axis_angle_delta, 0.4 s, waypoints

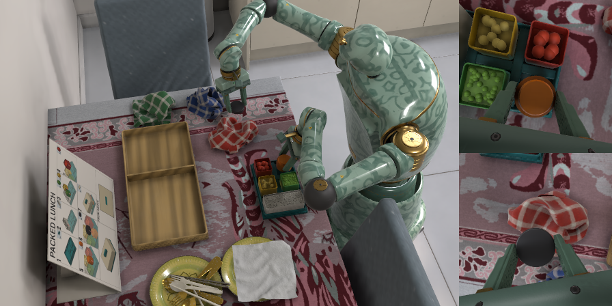R 545 -192 138, -7 26 -96, 96 27 0, 52. L 436 28 56, 38 -4 -93, -11 -99 0, 53. Base. Camera 910 1129 1629, -15 -59 -79, -96 26 -1

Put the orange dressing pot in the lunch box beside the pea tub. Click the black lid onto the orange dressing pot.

right gripper: 4.6
left position: 0.0 -0.1 -0.7; gripper: 4.6
base: 0.0 0.0 0.0
